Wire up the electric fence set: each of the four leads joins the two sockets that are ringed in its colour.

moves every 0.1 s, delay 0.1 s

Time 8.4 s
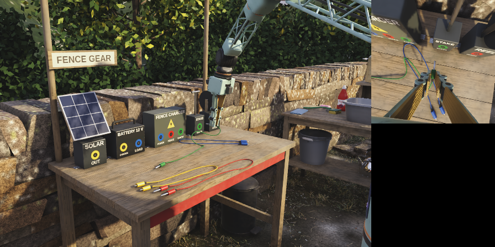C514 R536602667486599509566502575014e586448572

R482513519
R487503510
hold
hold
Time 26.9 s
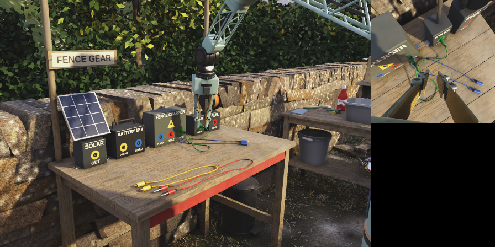C514 R521598649498598518600501506028e570437558

R531504497499536499500
R531504497499536499500
R532504496500535499500
R531503497500535499500
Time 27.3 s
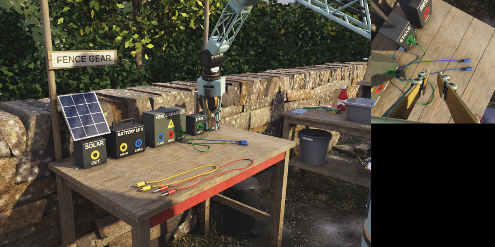C514 R534600647506599516590501457028e572436559

R531504497499535499500
R531504496499535499500
R531505496499535499500
R532505496499535499500
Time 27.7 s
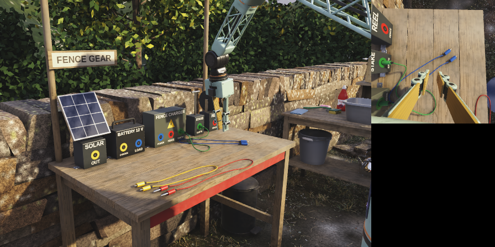C514 R547601645513599510558501418028e577436562

R534507496499535499500
R537509495500534499500
R539512495500531499500
R534513496499522499500
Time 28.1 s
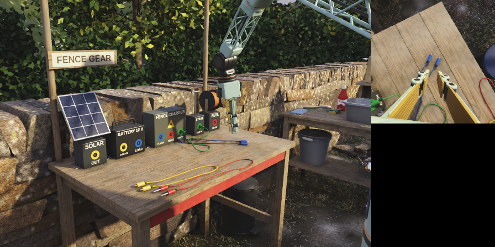C514 R561604643517599503511501401028e583438566

R526513498499511499500
R514509498
R505504499500501499500
hold
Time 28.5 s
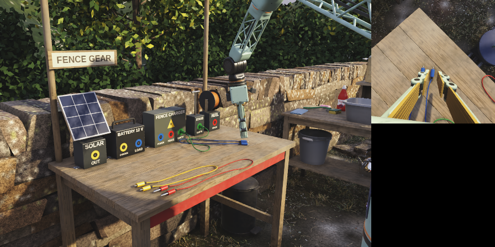C514 R572609642517599498491500400028e589439569

R500499500500500500500
hold
hold
hold
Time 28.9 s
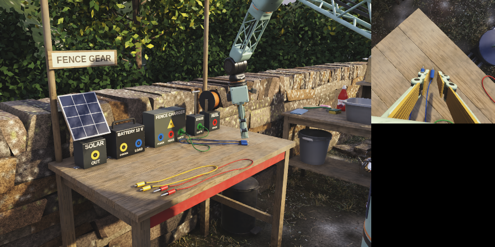C514 R572609642517599498490500400028e589439569

hold
R499500500
hold
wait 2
R499512502500501500500
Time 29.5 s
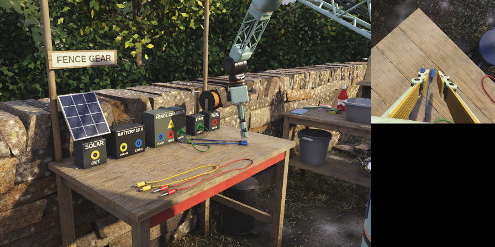C514 R572609642517599498490500400028e589439569

R499524503500502500500
R499529503
R500522501
R499511501
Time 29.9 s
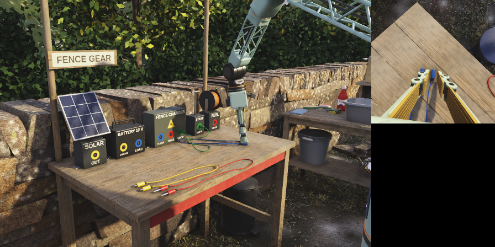C514 R572617643517598497488499401028e588446572

R500505500
hold
R500501500500500500472
hold
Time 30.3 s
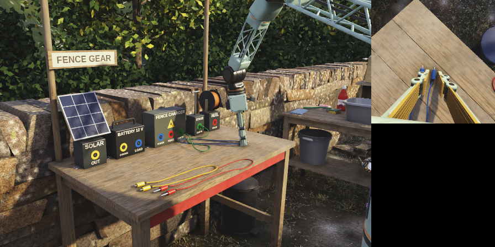C514 R571619643517598498488500401028e588448573

R500500500
hold
hold
hold
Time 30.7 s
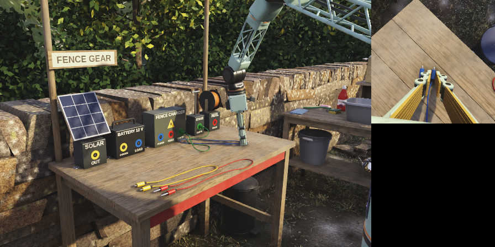C514 R571619643517598498488500401014e587448573

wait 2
R496488500
R490475501500497500500
R477463503500490500500
R463463505500482500500
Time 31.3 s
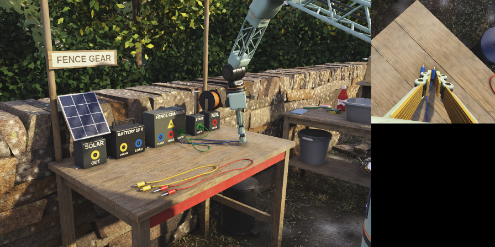C514 R570615643517599498490500401014e587445571

R452469506500474499500
R446477505500468499500
R447484501500465500500
R452489495501465500500
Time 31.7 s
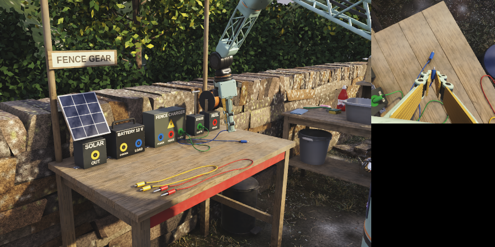C514 R552602645517598504524499403014e578440564

R457493490501466501500
R460496487500466502500
R463498485500465501500
R464499484500465501500
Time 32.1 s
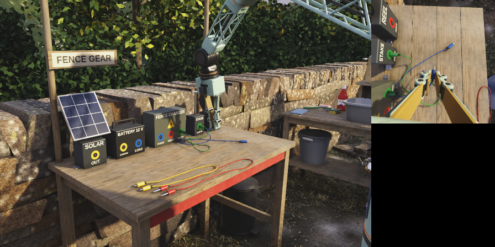C514 R533598642514598512568499426014e569437557

R465500482500466501500
R465501481499466501500
R467502480499466501500
R467502480499466501500
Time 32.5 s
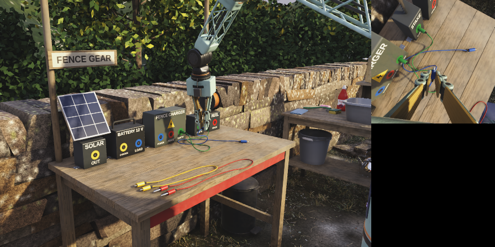C514 R519598635506598517595499468014e563434551

R468503479499465501500
R468503479499465501500
R468503479499466501500
R467503480499466501500
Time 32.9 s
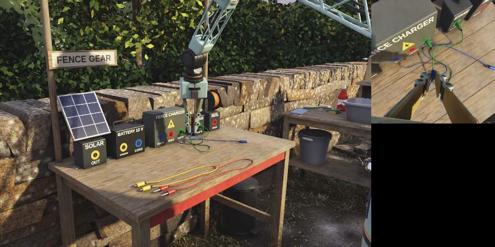C514 R505599627498598518598499517014e558432547

R465506481499465501500
R464509484499467501500
R465517496499475501500
R466523509499484501500
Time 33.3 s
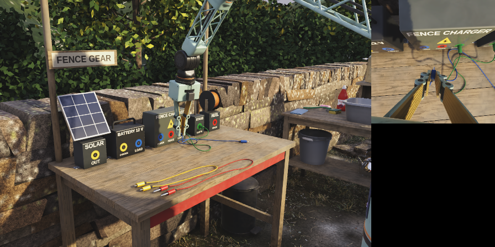C514 R491601619491599514579499561014e553434544

R471520516
R480511515500498502500
R490502510
hold
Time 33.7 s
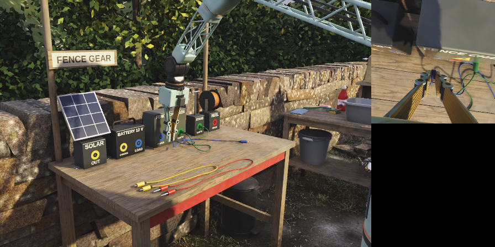C514 R479608624489599511569500572014e547448547

hold
hold
R500500500
hold
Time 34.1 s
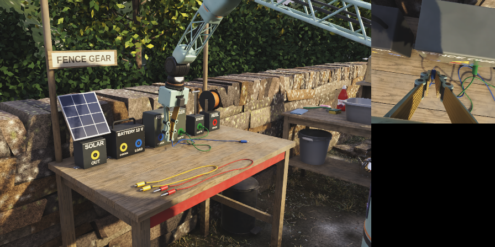C514 R478608625487598512569500572014e548448548

R497500502
R493500506
R490501509
R490501510
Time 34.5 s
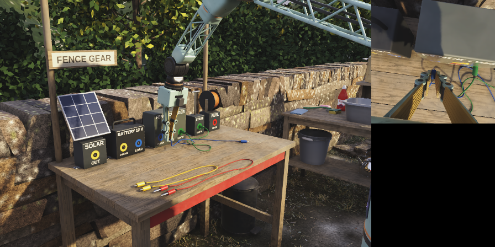C514 R477609626488599512569500572014e547450548

R492500509501500501500
R493500507
R494500506
R493500507
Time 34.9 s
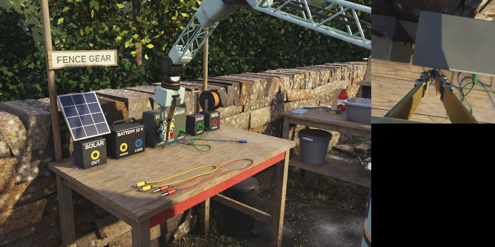C514 R474609629488599511569500572014e546454549

R492500508
R491500509
R492500509
hold
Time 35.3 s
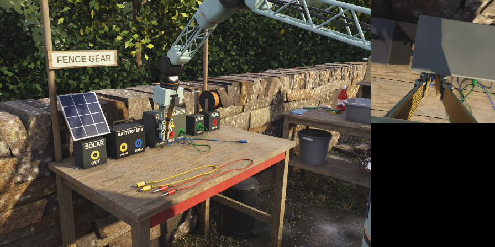C514 R472609631488599510569500572014e545457550

hold
R498500503
R501500499
R502500498
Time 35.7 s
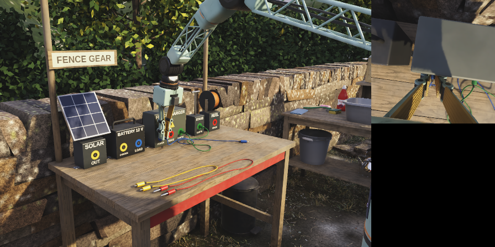C514 R472609631488599511569500572014e545456550

hold
hold
R500500500500500500500
hold
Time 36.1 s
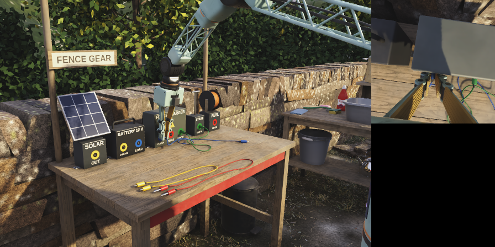C514 R472609631487598512569500572014e545455549

hold
hold
R500500500500500500514
hold
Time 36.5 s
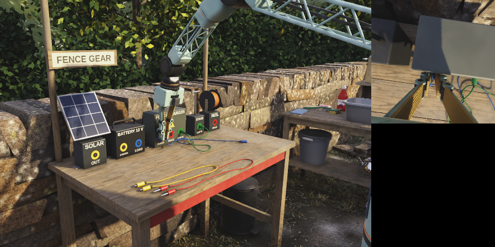C514 R472609631487598513569500572014e545455549

hold
hold
R501499499
R505490496499500499500
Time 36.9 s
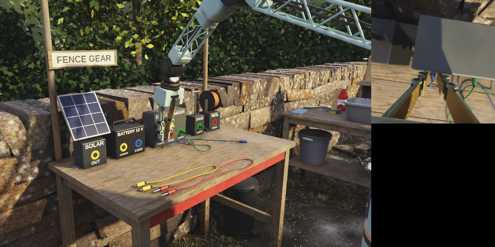C514 R472609631487598513569500572028e546454549

R511478492499501499500
R523470492499509500500
R537471495500519500500
R544483503499528499500
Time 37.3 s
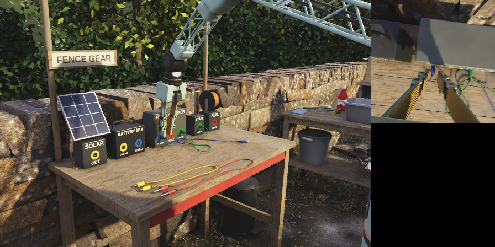C514 R477602628487598513572500569028e548445547

R545494509499534499500
R544504513498536499500
R545505514499537499500
R544503513499537498500
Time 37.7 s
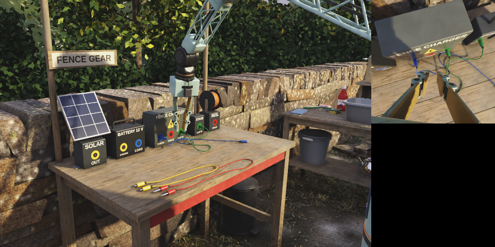C514 R495598631493598517595501531028e556436547

R543504514500536498500
R543504514500536498500
R544504513500536498500
R545504513500537498500
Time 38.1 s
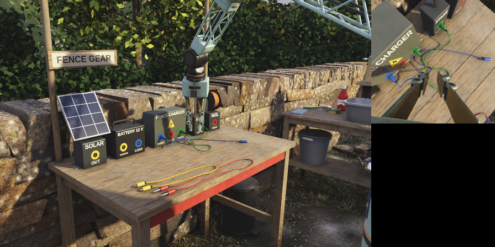C514 R513599636502598517598501480028e562435551

R544504513500536499500
R544504514500536499500
R544504513499536499500
R543504513500536499500
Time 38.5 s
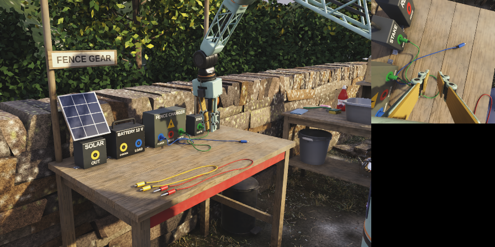C514 R531600641510599513575501434028e569436557

R543504513500536499500
R545505513500536499500
R546506514500536499500
R547508515500534499500
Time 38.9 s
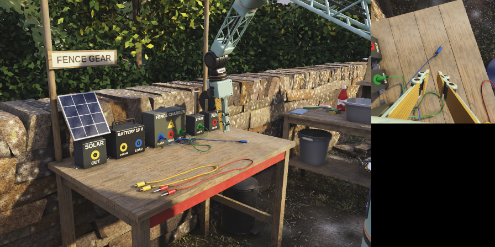C514 R549602646515599506532500405028e577440564

R548511515500531499500
R542515512500521499500
R530514508500510499500
R515509504
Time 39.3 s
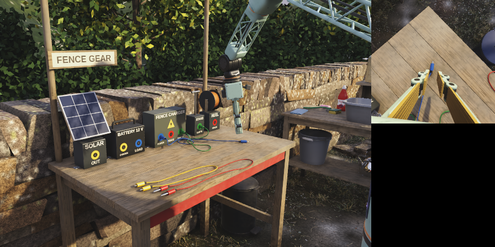C514 R568607652517599498489500401028e588445572

hold
hold
hold
R501512500
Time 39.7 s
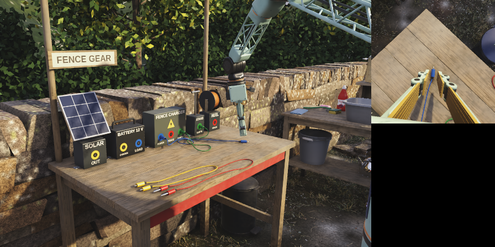C514 R572609653517599498487500401028e590447573

R501524501500499500500
R501529501
R500522501
R500511500
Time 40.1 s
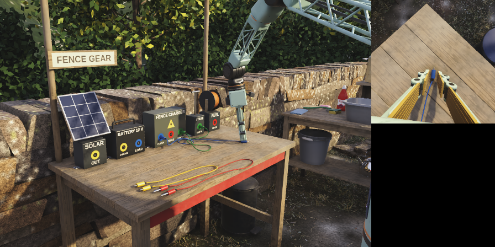C514 R573617653517598497488499401028e590452575

hold
hold
R500500500500500500472
hold
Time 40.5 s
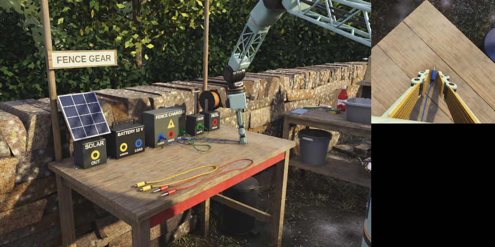C514 R573619653517598498488500401028e589454576

hold
hold
hold
hold
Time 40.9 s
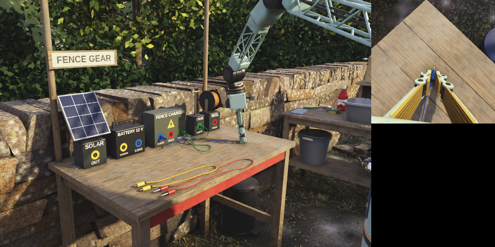C514 R573619653517598498488500401014e589454576

R496487499500499500500
R490472498500498500500
R477458496500492500500
R464456494500485500500
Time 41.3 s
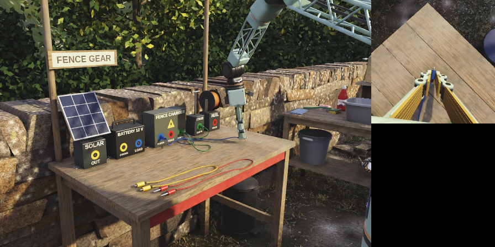C514 R570612652517599499490500400014e589450574

R452457493500477499500
R446461491500473499500
R443469486499470499500
R442475481499467500500
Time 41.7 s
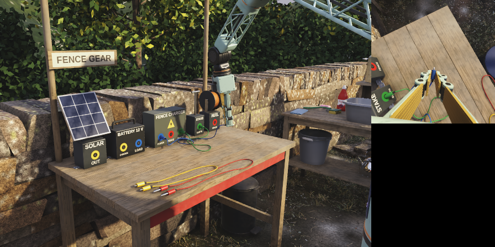C514 R550595649517598505524501403014e580439565

R443484476500465500500
R444491472500464501500
R447497468500464501500
R449501466499464501500
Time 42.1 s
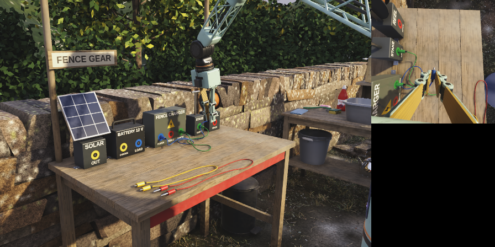C514 R527589639514598513568500427014e568432554

R450505464499464501500
R451507463499464501500
R452510462499464501500
R452511462499464501500
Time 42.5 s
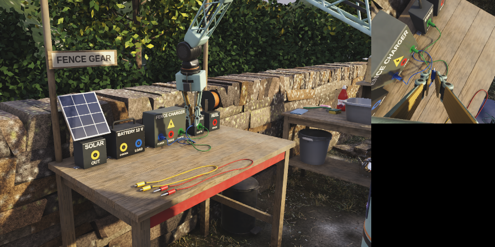C514 R506591625506598518596499470014e557429544

R453512462499464501500
R453511461498464501500
R453511461498464501500
R452512462498464501500
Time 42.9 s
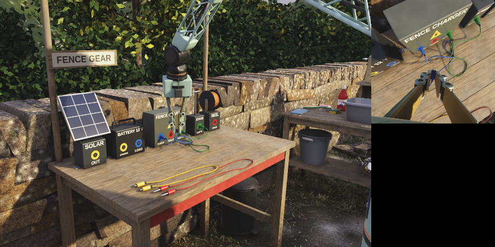C514 R486595609498598518598498522014e548429535

R451514463499464502500
R452516468499467502500
R456521484499475502500
R460526502499484502500
